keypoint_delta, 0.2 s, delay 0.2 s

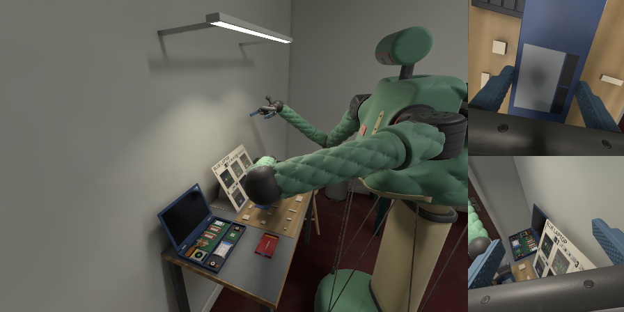R 143 297 1374, -73 14 -67, -68 -2 73, 110. L 169 673 1046, 7 99 13, 89 0 -46, 78. Base. Camera 771, -2 38 92, 100 6 0

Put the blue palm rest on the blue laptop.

R500500500500500499500499499 L434498420491499504507499495 B500500500
